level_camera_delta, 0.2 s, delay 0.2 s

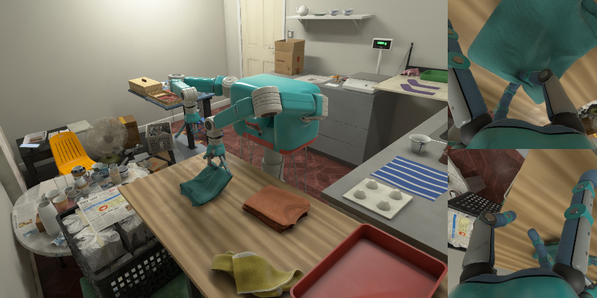R -197 614 1357, 0 100 1, 40 1 -92, 30, tips 0 -22 124, 90 0 114, 0 21 123, -96 0 109. L -81 672 1101, -5 100 -4, -81 -6 -58, 1, tips 0 4 120, 98 0 107, 0 -11 120, -98 0 106. Base. Camera 760, -3 46 89, 100 7 0

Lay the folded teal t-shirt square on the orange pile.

R500500500i504500496m500500501r500500500 L499495500500500500499t500490493i500500500m500512494r500500500 B500500500
